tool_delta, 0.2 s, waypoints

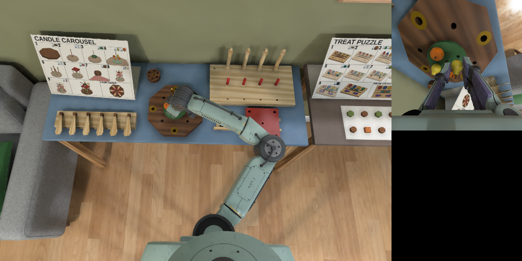R -99 1132 496, -20 96 22, -55 7 -83, 25. Base. Camera 1236, 0 94 33, 100 0 0

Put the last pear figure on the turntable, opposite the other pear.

R502500506501500500494 B500500500
